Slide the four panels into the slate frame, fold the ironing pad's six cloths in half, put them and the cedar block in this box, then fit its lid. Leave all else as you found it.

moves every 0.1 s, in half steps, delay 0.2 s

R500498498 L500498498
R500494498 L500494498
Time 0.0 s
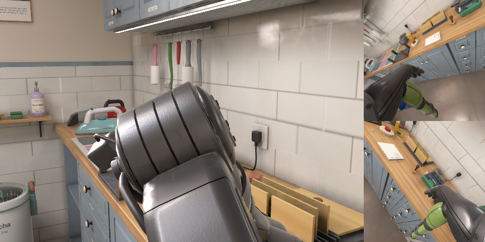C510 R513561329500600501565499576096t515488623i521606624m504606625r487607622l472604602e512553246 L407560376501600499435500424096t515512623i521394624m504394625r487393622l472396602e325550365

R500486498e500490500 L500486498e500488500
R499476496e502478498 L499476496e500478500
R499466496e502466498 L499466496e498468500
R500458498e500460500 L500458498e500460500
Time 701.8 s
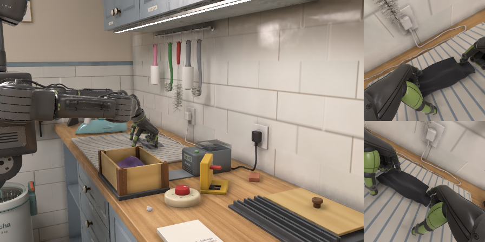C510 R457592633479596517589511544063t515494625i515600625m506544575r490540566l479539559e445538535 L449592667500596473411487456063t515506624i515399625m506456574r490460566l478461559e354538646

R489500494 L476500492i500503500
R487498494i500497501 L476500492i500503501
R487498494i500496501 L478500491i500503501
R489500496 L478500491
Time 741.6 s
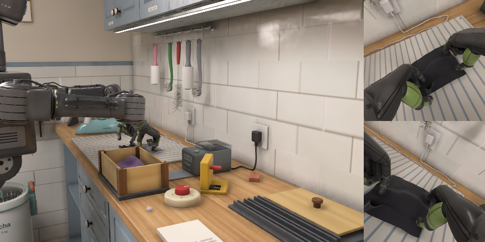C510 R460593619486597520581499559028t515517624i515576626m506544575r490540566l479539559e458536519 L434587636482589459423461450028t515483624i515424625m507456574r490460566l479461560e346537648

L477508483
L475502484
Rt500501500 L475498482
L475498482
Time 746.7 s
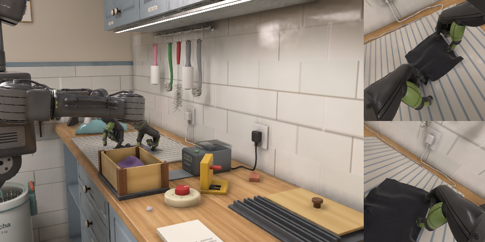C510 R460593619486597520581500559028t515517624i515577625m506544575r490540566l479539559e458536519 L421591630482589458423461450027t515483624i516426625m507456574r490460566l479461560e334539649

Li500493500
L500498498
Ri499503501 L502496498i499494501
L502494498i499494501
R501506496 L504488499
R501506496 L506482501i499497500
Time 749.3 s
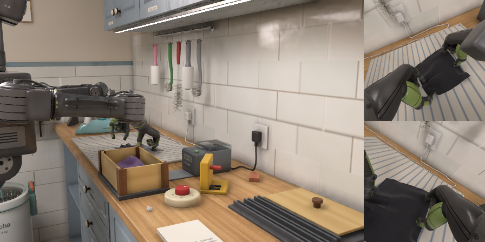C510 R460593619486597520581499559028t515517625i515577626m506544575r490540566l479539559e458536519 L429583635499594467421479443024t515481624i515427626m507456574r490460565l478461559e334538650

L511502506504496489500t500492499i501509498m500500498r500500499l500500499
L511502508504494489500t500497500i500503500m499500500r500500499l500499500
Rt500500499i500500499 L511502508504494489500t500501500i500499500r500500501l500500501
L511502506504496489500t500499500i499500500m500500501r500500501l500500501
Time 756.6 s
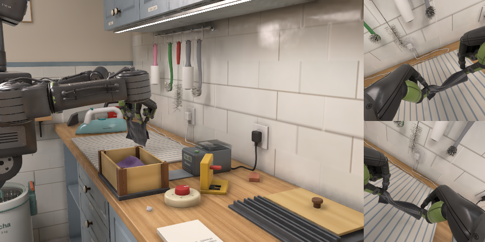C510 R459560605487597521584499554000t516540624i517555625m507545564r490543557l478542551e464517505 L441560631514596477417499445000t516461623i516446624m507455563r490457557l478458551e341532650

R499476458500508500500 L508476462502510500500
R499482456500508500500 L506480463500508502500
R498478460500508500500 L509478466500508500500
R499482466498508500500 L507480470500508500500
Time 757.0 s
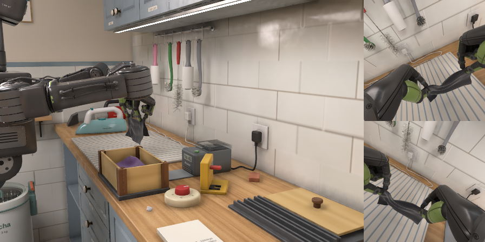C510 R459555595489597522587499548000t516540624i517554625m507545564r490543557l478542551e466514498 L443555623512596476413499451000t516461623i516446624m507455564r490457557l478458551e346530649

R498486474 L504486477500506500500
R499490482500502500500 L502490486500504500500
R498494490 L501494492
hold
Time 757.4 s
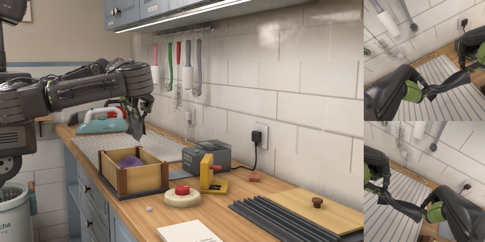C510 R458552590490597522589499545000t516540624i517554625m507545564r490543557l478542551e467512494 L444553619511596476411499455000t516461623i516446624m507455564r490457557l478458551e349529648

R497498496
hold
hold
hold
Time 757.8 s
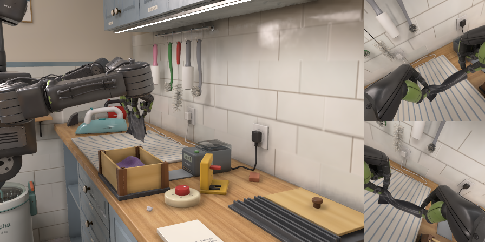C510 R458552589490597522589499545000t516540624i517554625m507545564r490543557l478542551e467512494 L444552618511596476410499456000t516461623i516446624m507455564r490457557l478458551e349529648

hold
hold
R498498498
hold
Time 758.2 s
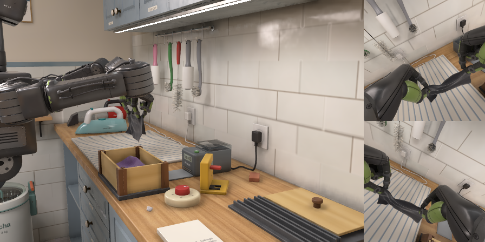C510 R458552589490597522589499545000t516540624i517554625m507545564r490543557l478542551e467512494 L444552618511596476410499456000t516461623i516446624m507455564r490457557l478458551e349529648

hold
hold
hold
hold
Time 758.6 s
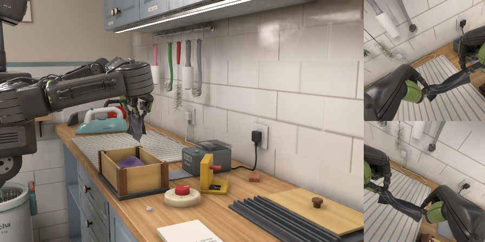C510 R458552589490597522589499545000t515540624i517554624m507545564r490543557l478542551e467512494 L444552618511596476410499456000t516461623i516446624m507455564r490457557l478458551e349529648

hold
hold
hold
hold
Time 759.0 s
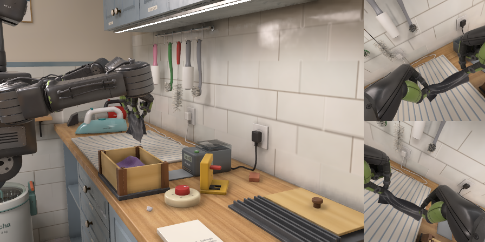C510 R458552589490597522589499545000t515540624i517554624m507545564r490543557l478542551e467512494 L444552618511596476410499456000t515461623i516446624m507455564r490457557l478458551e349529648

hold
hold
hold
hold
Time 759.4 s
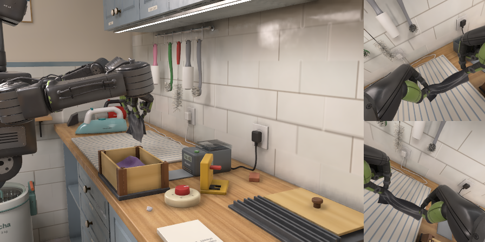C510 R458552589489597522589499545000t515540624i517554624m507545564r490543557l478542551e467512494 L444552618511596476410499456000t515461623i516446624m507455564r490457557l478458551e349529648

hold
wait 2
R500500498498502502500 L497498496500500502500
R497500496497502507500 L497498496499500504500
R495500497495500509500 L497500496495500509500
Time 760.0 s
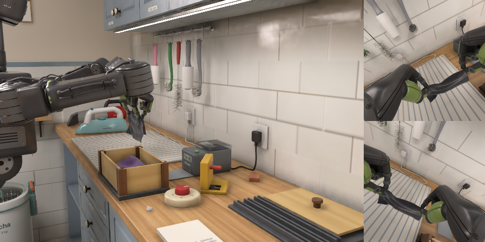C510 R458552589489597522590500544000t515540624i517554624m507545564r490543557l478542551e466512494 L444552618510596476410498456000t515461623i516446624m507455564r490457557l478458551e349529648

R495500497496500511500 L497502496494500513500
R495504497494500515500 L495502495494500515500
R495504495491500518500 L493502495493500517500
R495504495491500520500 L493504495491500518500
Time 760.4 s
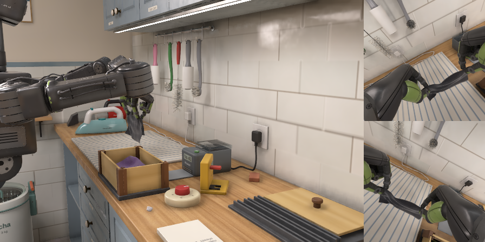C510 R457553589479596517589512544000t515540624i517554624m507545564r490543557l478542551e466513495 L443553617500596471411487456000t515461623i516446624m507455564r490457557l478458551e352528647

R493504495491500520500 L495504495491500518500
R495504495491500518500 L495504495491500520500
R495504495491500518500 L493504495491500520500
R495504495491500518500 L493504495493500517500
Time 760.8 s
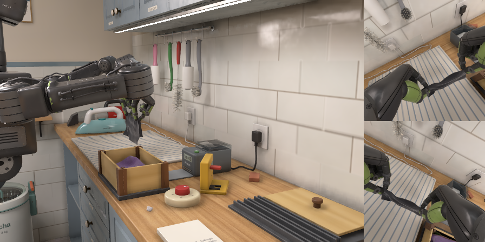C510 R456554588467594511587526543000t515540624i517554624m507545564r490543557l478542551e466514497 L442554617489593465414473457000t515461623i516446624m507455564r490457557l478458551e356527646

R493504495491500518500 L495504495493500517500
R493504495491500520500 L493504497491500518500
R493504497491500518500 L493504495491500518500
R495504497492500515500 L495504495493500517500
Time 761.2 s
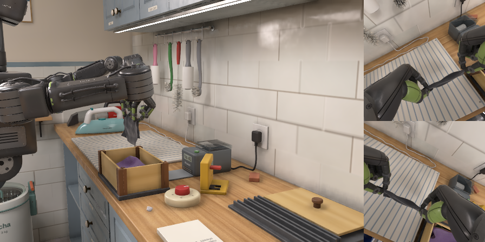C510 R454555587454589505582541540000t515540624i517554624m507545564r490543557l478542551e466516499 L440556616476588459418459460000t515461623i516446624m507455564r490457557l478458551e360527644

R495504495494500513500 L495502495494500513500
R495502495496500511500 L495500497495500509500
R497500496497500507500 L495500497497500507500
hold
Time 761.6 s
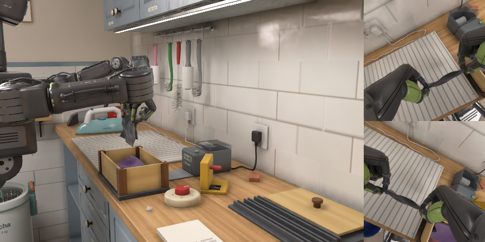C510 R453557586444583500577552538000t515540624i517554624m507545564r490543557l478542551e466517500 L439556615467582454423448462000t515461623i516446624m507455564r490457557l478458551e363527643

R498498498
L500498498
hold
hold
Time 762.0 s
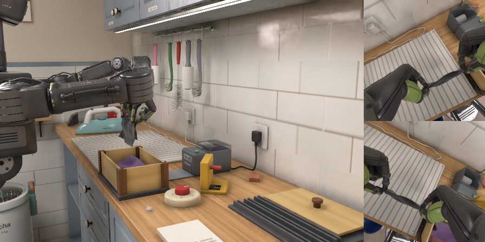C510 R453557586444583500577552537000t515540624i517554624m507545564r490543557l478542551e466517501 L439556615466582454424447462000t515461623i516446624m507455564r490457557l478458551e364527643

hold
hold
hold
hold
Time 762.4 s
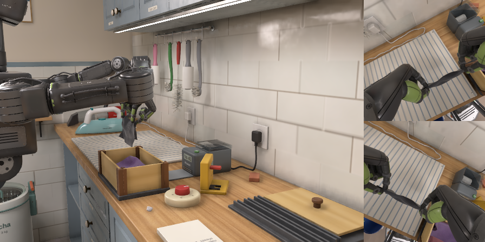C510 R453557586444583500577552537000t515540624i517554624m507545564r490543557l478542551e466517501 L439556615466582454424447462000t515461623i516446624m507455564r490457557l478458551e364527643

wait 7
R499492494 L499494496
R501484492502500498500 L499488492501500496500
R500476488503500493500 L498478488505500491500e492484503
R499468484505500491500 L500472486506500489500e492480503
R499460482507500491500 L501464482506500487500e498486500
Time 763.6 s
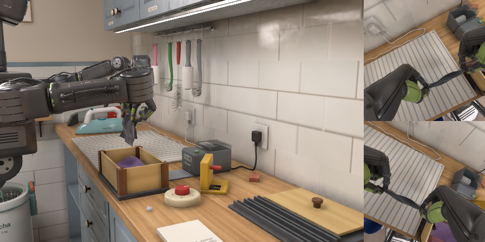C510 R453555586445584500577551538000t515540624i517554624m507545564r490543557l478542551e466516499 L439555614468583455423449462000t515461623i516446624m507455564r490457557l478458551e363525643

R501456480506500489500 L501462480506500487500
R502454475504498489500 L500460478508500485500
R504454473506498489500 L502464475508500485500
R507472467505500491500 L507478467506500487500
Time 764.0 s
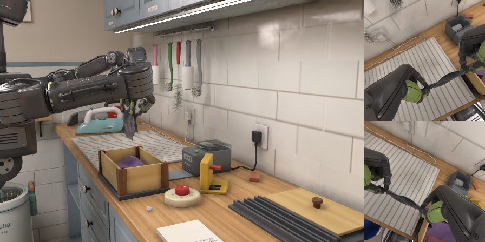C510 R454546582452588504581543540000t515540624i517554624m507545564r490543557l478542551e466511495 L440548611476588459418459460000t515461623i516446624m507455564r490457557l478458551e362522643

R512486460503500491500 L511488458504500489500
R515496453503500493500 L515494453504500489500
R516498451505500493500 L516496451504500489500
R516498451505500493500 L516498449505500491500
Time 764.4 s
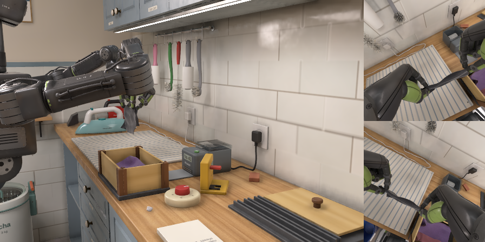C510 R456541575458591507584535542000t515540624i517554624m507545564r490543557l478542551e467510486 L442544604485592463415469458000t515461623i516446624m507455564r490457557l478458551e364521642

R514496451503500493500 L514496451505500491500
R515496453503500493500 L514496451504500489500
R515498453503500491500 L514498451504500489500
R515498453503500491500e496502448 L513498453504500489500
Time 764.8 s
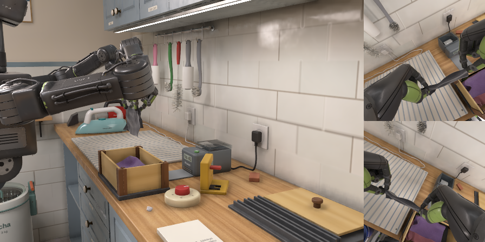C510 R461541563464593510586529543000t515540624i517554624m507545564r490543557l478542551e467512474 L447544592493594467413478457000t515461623i516446624m507455564r490457557l478458551e369520639

R515498453503500493500 L513498453504500489500
R515496453503500493500 L515498453505500491500
R515498453503500493500 L515498453505500491500
R515498453503500493500 L515496453504500489500e525486480
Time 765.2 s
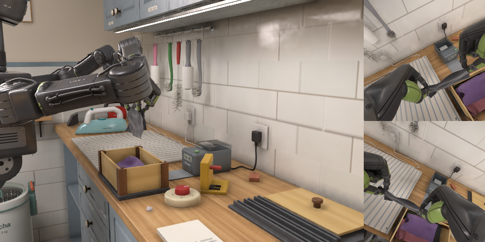C510 R464541554468594512587524543000t515540624i517554624m507545564r490543557l478542551e466513463 L450544583499595470411485456000t515461623i516446624m507455564r490457557l478458551e375519636

R513498453503500493500 L513496453504500489500e527488478
R513496453503500491500 L513496453504500489500
R513496455503500491500 L513498453504500489500
R513496455503500493500 L513498453504500489500
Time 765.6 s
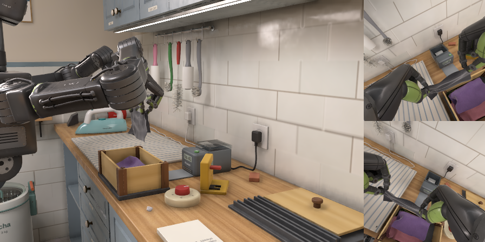C510 R469541542474595515588517543000t515540624i517554624m507545564r490543557l478542551e463515451 L455544572507596473411494456000t515461623i516446624m507455564r490457557l478458551e381517631

R513498455503500493500 L513498455505500491500
R513498453503498493500 L513498455505500491500
R513498455503500493500 L513500455504500489500
R511508466503500493500 L508508464505500491500
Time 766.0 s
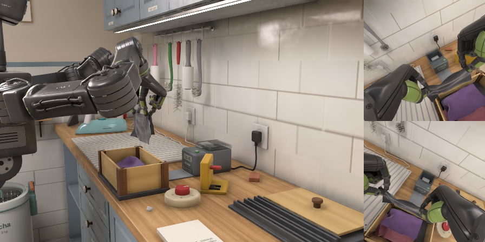C510 R472541534479596517589512544000t515540624i517554624m507545564r490543557l478542551e458518440 L458544563513596477410501456000t515461623i516446624m507455564r490457557l478458551e387516624

R505522479503500493500 L502520477503500493500
R500534490 L498534490501500496500e505512495
R498542498 L495542497
R496540503500500498500 L494538501500500498500
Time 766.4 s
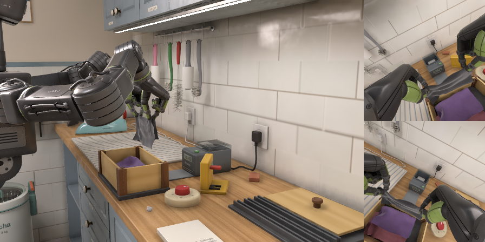C510 R475546527483597520589507544000t515540624i517554624m507545564r490543557l478542551e454521433 L460549556518596480411508456000t515461623i516446624m507455564r490457557l478458551e390518621

R498532500 L494532499500500498500
R496524499 L496524499
R496516499 L496516499
R498506500
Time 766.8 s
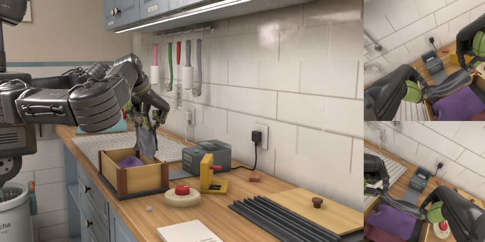C510 R475553527484597519589506544000t515540624i517554624m507545564r490543557l478542551e453524432 L460556556519596480411508456000t515461623i516446624m507455564r490457557l478458551e390522622

R496500503502500500500
hold
hold
hold
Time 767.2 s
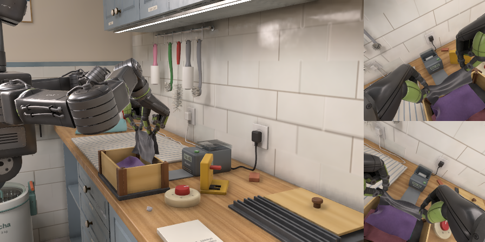C510 R475555527484597520589506544000t515540624i517554624m507545564r490543557l478542551e453524431 L460557555519596480411509456000t515461623i516446624m507455564r490457557l478458551e390523622

hold
L496498503
R496498503 L495498505
hold
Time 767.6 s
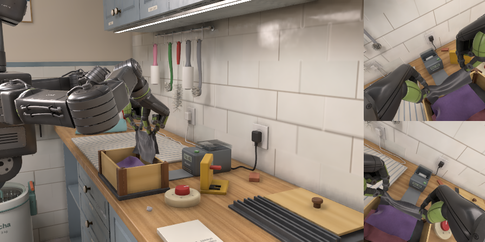C510 R475555527484597520589506544000t515540624i517554624m507545564r490543557l478542551e453524431 L460557555519596480411509456000t515461623i516446624m507455564r490457557l478458551e390523622

hold
hold
hold
hold
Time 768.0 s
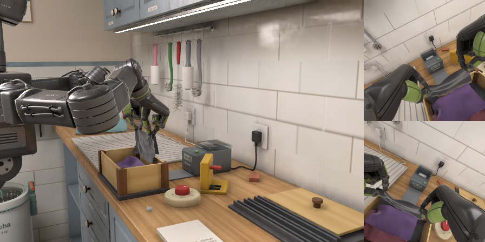C510 R475555527484597520589506544000t515540624i517554624m507545564r490543557l478542551e453524432 L460557556519596480411509456000t515461623i516446624m507455564r490457557l478458551e390523622

R496496501
hold
R496498501
R496502501 L498500500
R496506501 L498504500502500498500
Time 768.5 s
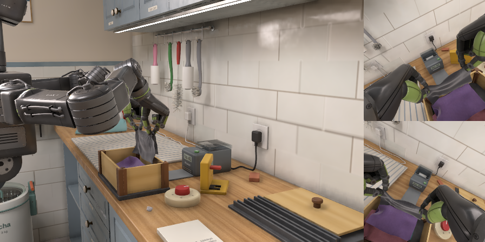C510 R474555527484597520589506544000t515540624i517554624m507545564r490543557l478542551e453524432 L460557556519596480411509456000t515461623i516446624m507455564r490457557l478458551e390523622

R496510499 L496508501
R494514499498500498500 L496508501
R491516497 L494510499
R487514496 L489508496
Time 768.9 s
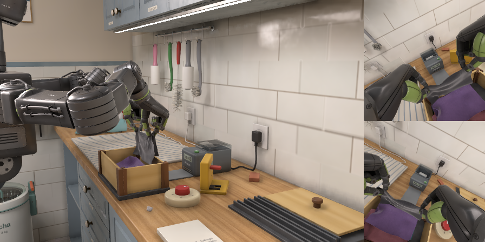C510 R474558527484597520589506544000t515540624i517554624m507545564r490543557l478542551e453525431 L460559556520596480411510456000t515461623i516446624m507455564r490457557l478458551e390524622

R481508493 L483504493500500502500
R476504492 L476498492
R476502492500500502500 L476496490498500502500
R476502492498500502500 L476498492496500503500
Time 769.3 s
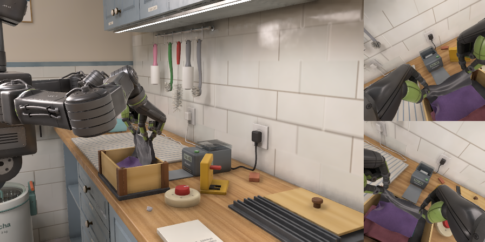C510 R470561525484597519589506544000t515540624i517554624m507545564r490543557l478542551e451525429 L456560554519596480411509456000t515461623i516446624m507455564r490457557l478458551e390524622

R478504491498500502500 L476500492497500505500
R478506491498500502500 L478500491497500507500e502494498
R478506489498500502500 L478498489497500507500
R476506490498500502500 L478500491497500507500
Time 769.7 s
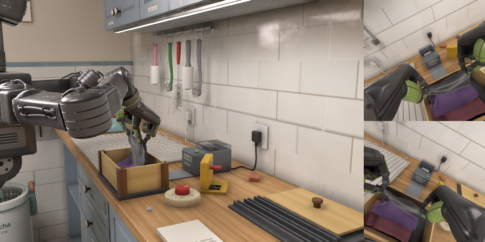C510 R466562523482597519589508544000t515540624i517554624m507545564r490543557l478542551e450525427 L452561552515596478411504455000t515461623i516446624m507455564r490457557l478458551e390524622

R476508492499500504500 L478502491497500507500
R479510493499500504500 L480504491497500507500
R481510495497500505500 L481504493497500507500
R483512495 L481506493497500507500
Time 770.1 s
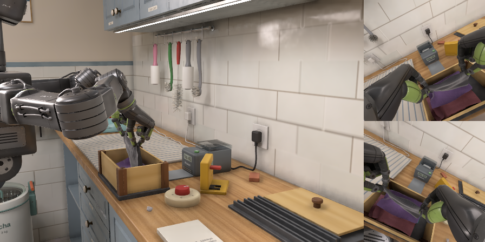C510 R462564521480596518589511544000t515540624i517554624m507545564r490543557l478542551e448526425 L448562550511596476411499455000t515461623i516446624m507455564r490457557l478458551e391524622

R483514495497500505500 L483510493497500507500
R485514494 L485510494497500507500
R487512494499500504500 L487508496497502505500
R489510496499500504500 L489506496
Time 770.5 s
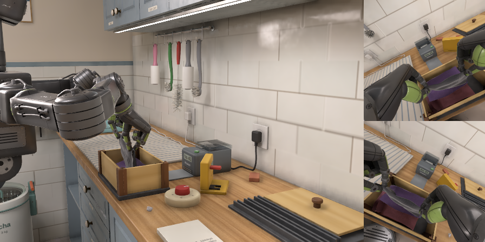C510 R459567520477596516589514544000t515540624i517554624m507545564r490543557l478542551e447526425 L445564549506596474411494455000t515461623i516446624m507455564r490457557l478458551e391526621

R490508500 L489504498498500502500
R492504499 L492502499
hold
hold
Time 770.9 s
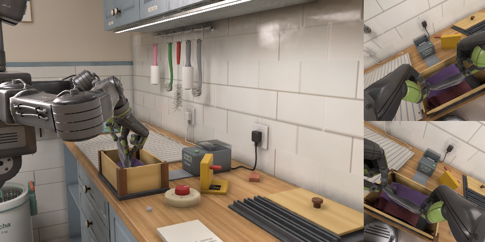C510 R457570519475596515589516544000t515540624i517554624m507545564r490543557l478542551e447526424 L443565548505596473411492456000t515461623i516446624m507455564r490457557l478458551e391527622

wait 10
R498494502 L498496500
R498488502 L498492500
R500482502 L500486502502500498500
R500478502502498498500 L500484502
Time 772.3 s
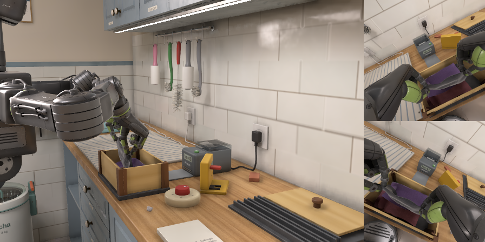C510 R458568519475596515589516544000t515540624i517554624m507545564r490543557l478542551e447526424 L443564548505596473411492456000t515461623i516446624m507455564r490457557l478458551e391527622

R502472502501498496500 L502480502
R502468502501500496500 L503478504500500498500
R503466504 L503476504
R503468506502500498500 L503478504502500498500
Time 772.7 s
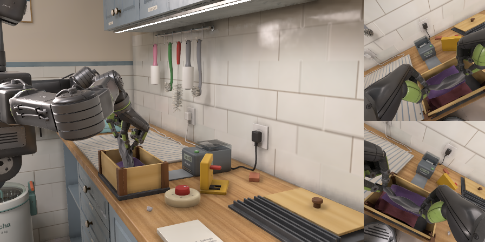C510 R459562519477596516589513544000t515540624i517554624m507545564r490543557l478542551e447525425 L445560548506596473411493456000t515461623i516446624m507455564r490457557l478458551e391525621

R507472505501500496500 L507480505503500495500
R513474506 L511482508503500493500
R518478509501500496500e505490507 L516484510503500491500
R520482513501500496500 L520486511504500489500
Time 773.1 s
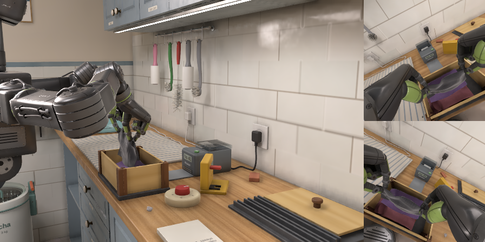C510 R462557521479596517589511544000t515540624i517554624m507545564r490543557l478542551e448524426 L447556550509596475410497456000t515461623i516446624m507455564r490457557l478458551e391522621

R520484513503500495500 L520488513504498489500e500488498
R520488513 L520490513505500491500
R520492513501500496500 L522494513503500493500
R522496513501500496500 L523498515503500493500
